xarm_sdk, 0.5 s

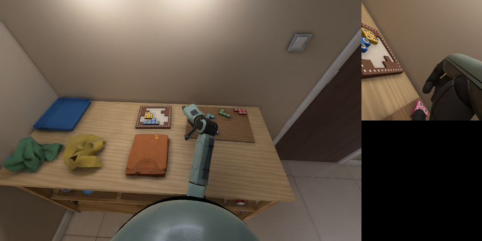R 729 3 87, 48 1 -88, 76 50 42, 20, tips 22 28 129, 23 84 130, 8 52 90, -13 49 80. Base. Camera 108 6 765, 66 5 -75, 8 -100 0
arm.set_servo_cartesian([729.4, 2.5, 87.4, 154.6, 13.4, 117.5])
arm.set_gripper_position(151)
arm.move_thumb(22.4, 28.5, 128.6)
arm.move_index(22.9, 83.6, 130.2)
arm.move_middle(8.0, 52.5, 89.7)
arm.move_ring(-13.3, 48.5, 79.7)
base.move(0.0, 0.0, 0.0)

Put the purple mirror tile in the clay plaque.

arm.set_servo_cartesian([709.3, -109.0, 63.4, 161.7, 9.9, 89.6])
arm.set_gripper_position(150)
arm.move_thumb(22.5, 28.4, 128.6)
arm.move_index(23.0, 83.1, 130.6)
arm.move_middle(8.0, 52.5, 89.8)
arm.move_ring(-13.3, 48.5, 79.8)
